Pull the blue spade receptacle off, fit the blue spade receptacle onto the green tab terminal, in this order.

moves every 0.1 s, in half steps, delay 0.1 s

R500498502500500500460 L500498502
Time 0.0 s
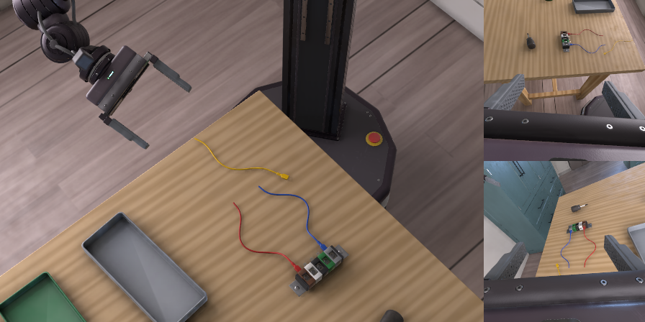C561 R459788432579530447439535429110e408789540 L599774423432565466451495587110e642711527

R510506497502500504460
R525516491505500511460
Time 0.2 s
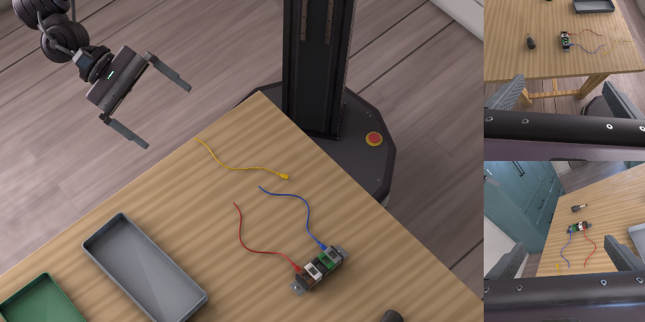C561 R460788432579530447439535429110e408789540 L599774423432565466451495587110e642711527

R546528481508500517500
R564540471511500523500
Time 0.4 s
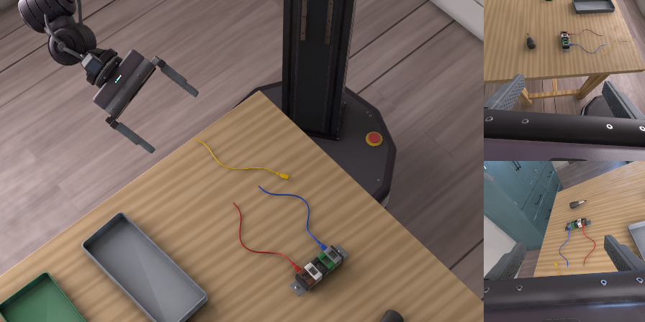C561 R463790430578536448437534430103e408788538 L598774423432565466451495587110e642711527

R574546466513500526460
R576546466513498528460e518512410
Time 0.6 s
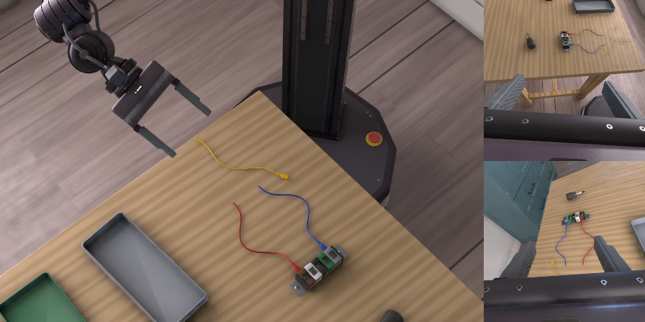C561 R471795426574545450435531431074e407788532 L599774423432565466451495587110e642711527

R574546468513498528460e530514401
R574546468513500528463e528498400
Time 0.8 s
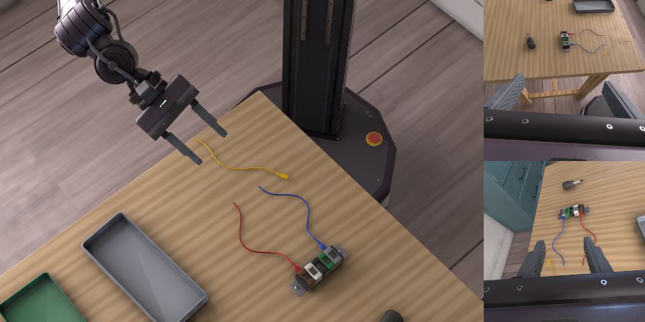C561 R480801422569555453432528432045e409789522 L599774423432565466451495587110e642711527

R574546468513500530500e526482398
R574544468513500530500e528466395
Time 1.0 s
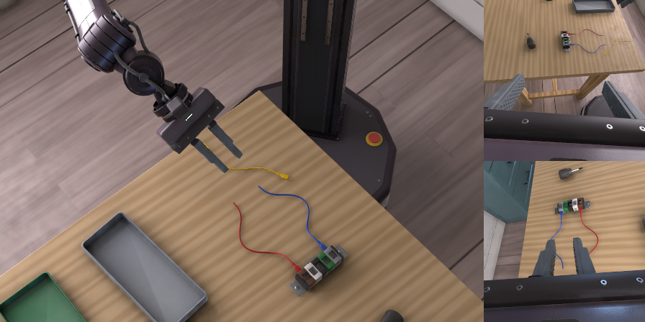C561 R488806418563564457429524433017e412789512 L599774423432565466451495587110e642711527

R572546468513500528500e534458395
R570546468513500528500e548456395
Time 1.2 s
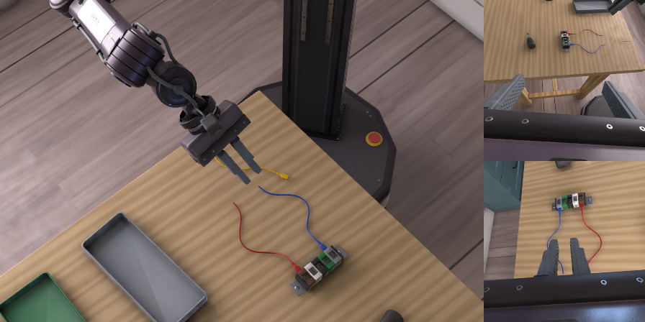C561 R496811414555573460427519434016e415786500 L599774423432565466451495587110e642711528

R570546470515498528500e558448396
R570546470513498528500e572444400
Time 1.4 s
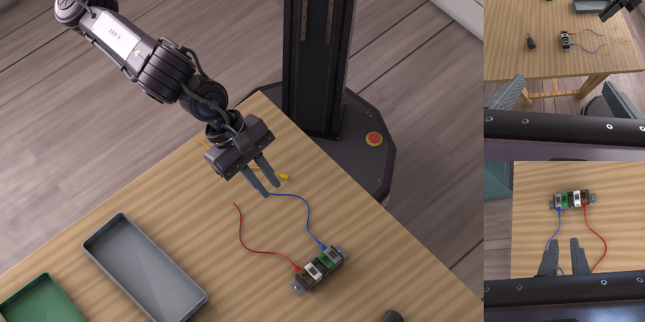C561 R504817410547581465426515435016e420781489 L599774423432565466451495587110e642711528

R566550471513500528500e585446409
R562556473513500528500e599458423
